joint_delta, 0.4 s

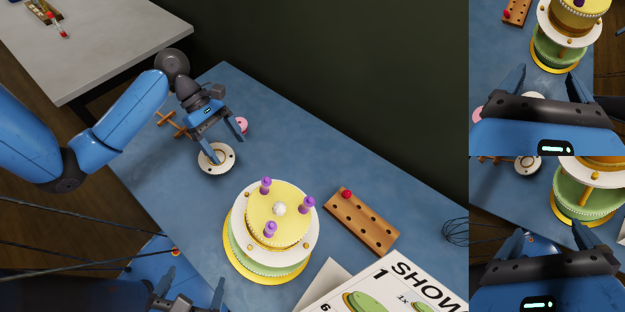R joints 2 -51 137 41 -63 113, 227 -90 154, 42 57 -71, 81 -59 0, 94. L joints 16 -10 123 47 -103 111, 406 146 200, 26 -67 -70, -93 -37 1, 80. Torso joints 768. Base. Camera 302 -142 669, 20 47 -86, 91 -42 -2

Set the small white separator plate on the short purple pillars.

R499500500500500501500 L605514343489501298500 B500500500
